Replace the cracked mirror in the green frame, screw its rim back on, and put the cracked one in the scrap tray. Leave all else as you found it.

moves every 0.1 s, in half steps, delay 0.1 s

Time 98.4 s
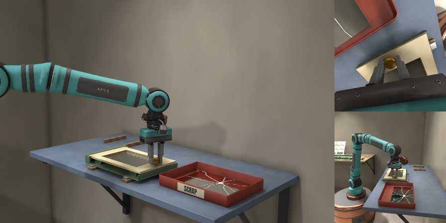C510 R495612608500600500406500466027

R497498501500644500500
R497498501500644500500
R497498501500644500500
R499498502500644500500
R499498502500644500500
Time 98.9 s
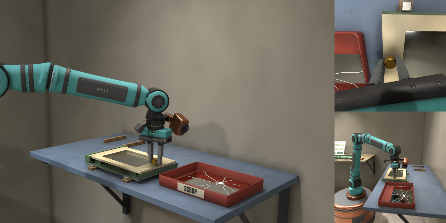C510 R495612608500600500424500565027

R499498502500644500500
R499498502500644500500
R499498502500644500500
R499498502500644500500
R499498502500644500500
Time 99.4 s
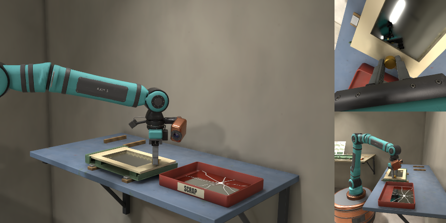C510 R495612608500600500528500596027

R499498502500644500500
R498498499500644500500
R498498499500644500500
R498498499500644500500
R498498499500644500500
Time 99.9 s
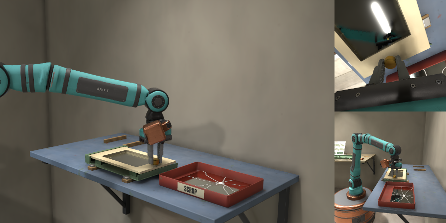C510 R495612609500600500594500534027

R498498499500644500500
R497498501500644500500
R497498501500644500500
R497498501500644500500
R497498501500636500500
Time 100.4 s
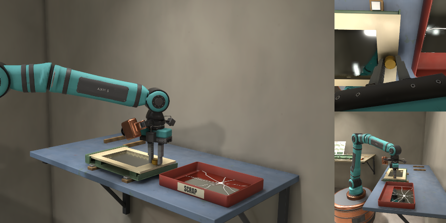C510 R495612609500600500569500428027

R498498499500596500500
R497498501500552500500
hold
hold
hold
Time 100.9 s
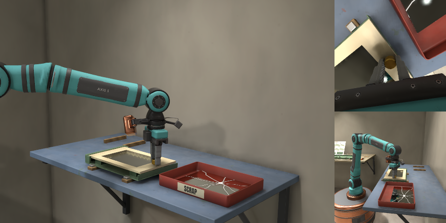C510 R495612608500600500542500409027

hold
R497498501500454500510
R497498501500406500500
R497498501500370500500
R497496498500358500500
R497496498500356500500
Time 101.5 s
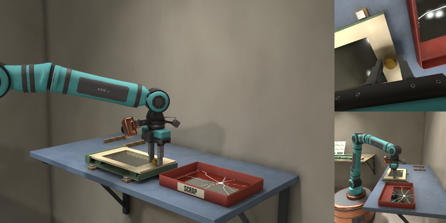C510 R495612609500600500587500450037

R498496499500356500500
R497496501500356500500
R497498501501356498500
R497498501501356498500
R497496501501356498500
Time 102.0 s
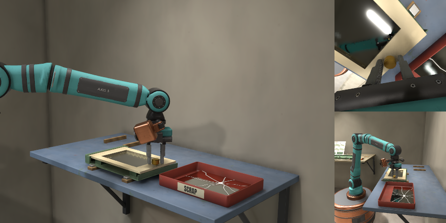C510 R495612608500600500586500551037

R497496501500356500500
R497496501500356500500
R497498501501356498500
R498498499501356498500
R498498499501356498500
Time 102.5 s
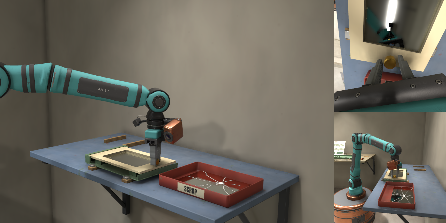C510 R495612609499600500510500600037

R498496499501358498500
R497496501501358498500
R497496501501356498500
R496498500500356500500
R497498501500356500500
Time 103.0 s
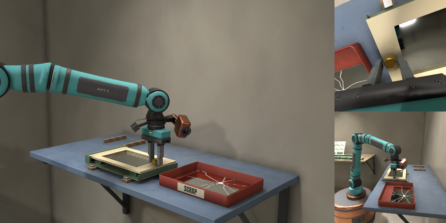C510 R495612608500600500419500558037

R497498501500356500500
R497496501500356500500
R497496501500356500500
R497496501500356500500
R498498499502356501500
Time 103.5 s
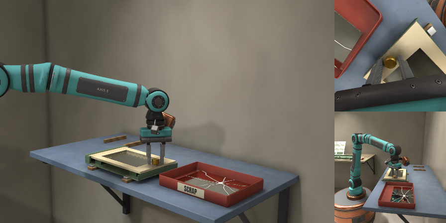C510 R495612609500600500409500459037

R498498499500356500500
R498498499500356500500
R497496501500364500500
R497496501499404502500
R497496501499448502500
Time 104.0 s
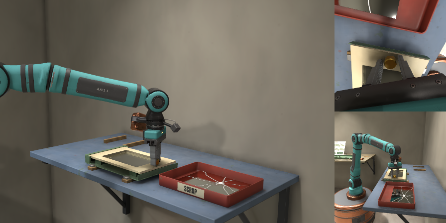C510 R495612608500600500488501401037

hold
hold
hold
hold
R497498501500544500463
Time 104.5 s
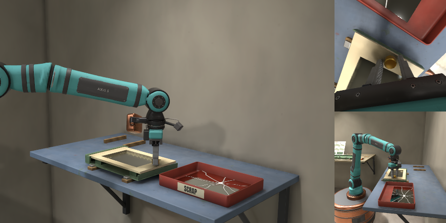C510 R495612609499600500502500400037

R497498501500588500500
R497498501500622500500
R497498501501632498500
R497498501500634500500
R497498501500634500500
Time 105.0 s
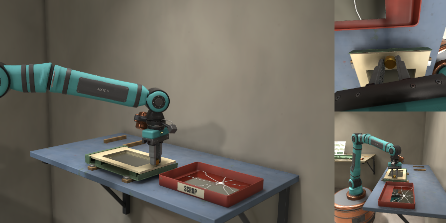C510 R495612608500600500432500427027

R497498501498634499500
R497498501498634499500
R497498501498636499500
R497498501500636500500
R497498501500634500500
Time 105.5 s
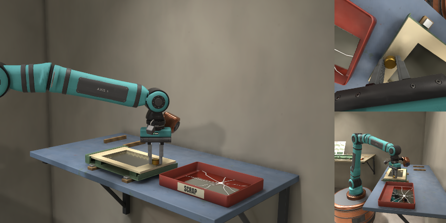C510 R495612608500600500401500516027

R497496501500634500500
R497496501500634500500
R497496501500634500500
R497496501500634500500
R497496501500634500500
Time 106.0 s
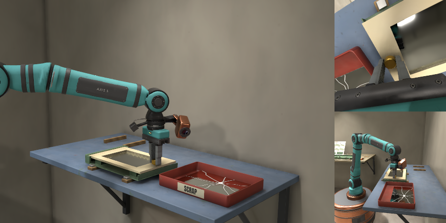C510 R495612608500600500467500594027

R497496501500634500500
R497496501500634500500
R497496501500634500500
R497496501500636500500
R497496501500636500500
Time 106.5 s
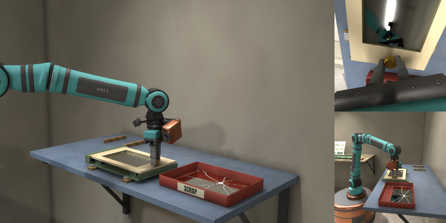C510 R495612608500600500552500586027

R497496501500634500500
R497496501500634500500
R497496501500634500500
R497496501500634500500
R497496501500634500500
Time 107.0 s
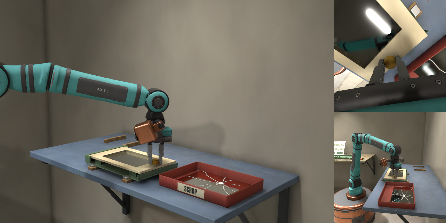C510 R495612608500600500600500505027

R497496501500634500500
R497496501500634500500
R497496501500634500500
R497496501500628500500
R497496501500592500500
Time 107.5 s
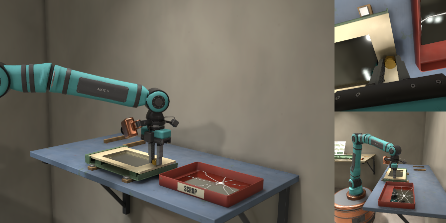C510 R495612608500600500561500420027

hold
R497496501500516500500
hold
hold
hold
R497496501500456500510
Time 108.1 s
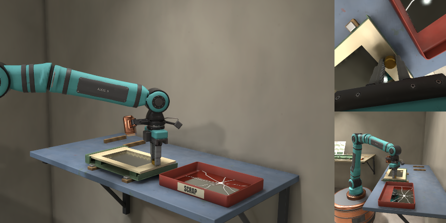C510 R495612608500600500542500409027

R497496501500414500500
R497496501500378500500
R498496499500368500500
R498498499500366500500
R497498501500366500500
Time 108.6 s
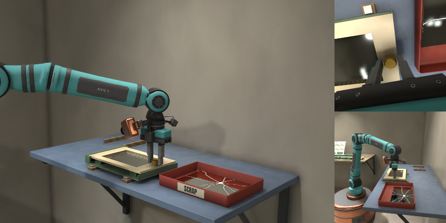C510 R495612608500600500589500455037

R497498501500366500500
R497496501500366500500
R497496501501366498500
R497496501501366498500
R497496501501366498500
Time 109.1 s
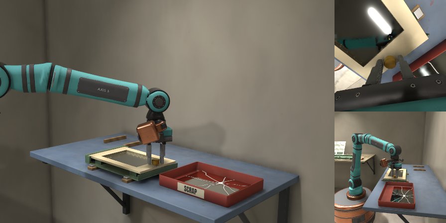C510 R495612609499600500587500549037

R498498499498366499500
R498498499498366499500
R497498501500366500500
R496496500501366498500
R497496501501366498500
